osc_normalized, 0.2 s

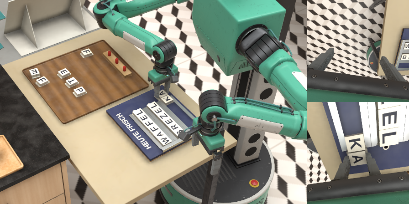R 353 27 41, 0 0 -100, 98 21 0, 37. L 453 530 252, -1 0 -100, 0 -100 0, 110. Base. Camera 1032 1350 1421, -32 -65 -69, -91 40 4

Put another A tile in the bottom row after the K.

[-0.021, 0.106, 0.001, 0.000, 0.000, 0.000, 0.49, 0.000, 0.000, 0.000, 0.000, 0.000, 0.000, -1.00, 0.000, 0.000, 0.000]
